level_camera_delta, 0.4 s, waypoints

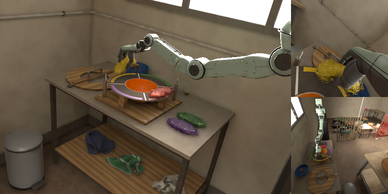R -61 573 1570, -16 97 18, -78 -23 59, 29, tips 19 28 149, 27 75 150, 6 76 150, -16 71 145. Base. Camera 777, 6 45 89, 99 -13 0

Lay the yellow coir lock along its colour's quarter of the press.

R499524501500500500499t500501500i500500500m500500500r500501500 B500500500
